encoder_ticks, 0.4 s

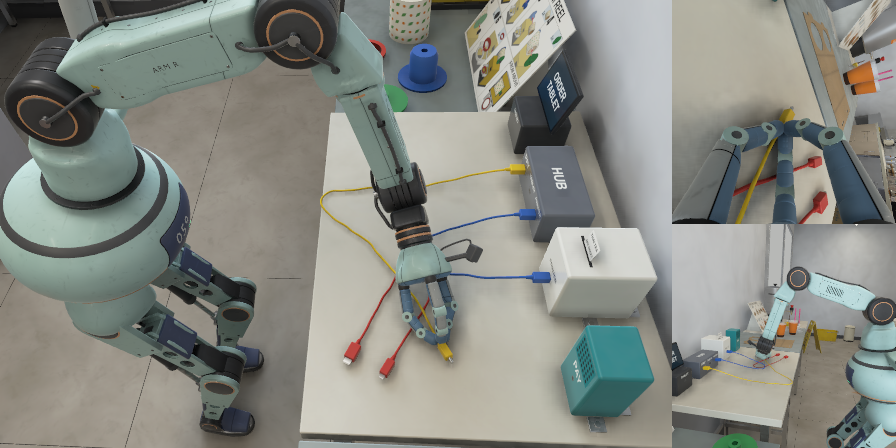R joints 0 59 96 85 -57 40, 537 -206 17, 24 -83 -50, -76 -48 43, 1, tips 0 -8 146, 7 4 145, -7 6 145. Torso joints 281. Base. Camera 434 -619 812, -8 63 -78, 100 5 -5
2044,2722,3135,3013,1399,2502,1,0,-8,146,7,4,145,-7,6,145,281,0,0,2048

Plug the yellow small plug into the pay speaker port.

2040,2698,3153,3021,1398,2494,0,0,-7,145,6,4,145,-5,3,145,281,0,0,2048
